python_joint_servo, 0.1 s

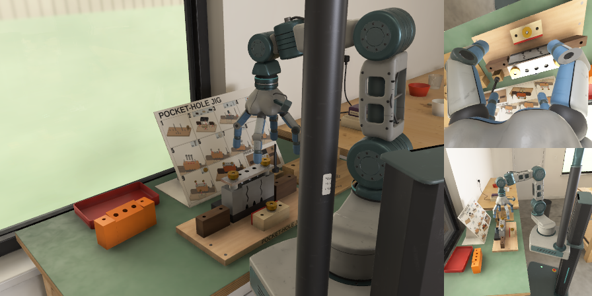R joints 50 -82 -4 110 0 74 -19, 425 32 187, 0 0 -100, 63 78 0, 146, tips 0 -82 158, 83 0 158, 0 83 158, -83 0 158. Torso joints 585. Base. Camera -545 454 609, 89 -27 -37, -31 -95 -4
arm.servo_j([0.876, -1.425, -0.065, 1.915, -0.006, 1.293, -0.339])
arm.gripper.move(0.146)
arm.move_thumb(0.000, -0.082, 0.158)
arm.move_index(0.083, 0.000, 0.158)
arm.move_middle(0.000, 0.083, 0.158)
arm.move_ring(-0.083, 0.000, 0.158)
torso.move(0.585)
base.move(0.000, 0.000, 0.000)

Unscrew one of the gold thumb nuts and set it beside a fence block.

arm.servo_j([0.851, -1.389, -0.071, 1.932, -0.008, 1.280, 0.120])
arm.gripper.move(0.128)
arm.move_thumb(0.000, -0.071, 0.157)
arm.move_index(0.073, 0.000, 0.158)
arm.move_middle(0.000, 0.073, 0.158)
arm.move_ring(-0.073, 0.000, 0.158)
